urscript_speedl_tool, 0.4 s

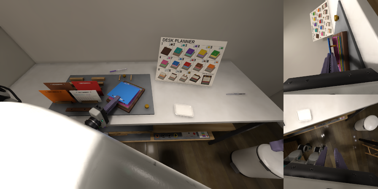R 406 312 50, 0 100 0, 91 0 -41, 30. L -141 465 339, 48 9 87, -4 100 -8, 2. Base. Head 24 52. Camera 1343, 0 78 62, 100 0 0

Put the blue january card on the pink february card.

speedl(in_tool([0.000, 0.000, 0.000, 0.00, 0.00, 0.00]), a=5) # right
rq_move(195) # right
speedl(in_tool([0.001, 0.022, 0.000, 0.00, 0.00, 0.00]), a=5) # left
rq_move(254) # left
set_base([0.000, 0.000, 0.000])
set_head([0.00, 0.00])
